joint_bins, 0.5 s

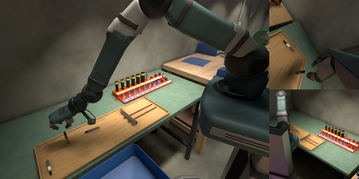R joints -28 53 96 -22 -30, 655 312 116, 42 -12 -90, 60 78 18, 12, tips 15 28 125, 16 66 126, 7 44 74. Torso joints 758. Base. Camera 147 557 554, 44 -75 -49, -87 -49 -3

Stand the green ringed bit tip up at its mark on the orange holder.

127 128 124 139 102 32 128 128 128 128 128 128 128 128 128 128 128 128 128
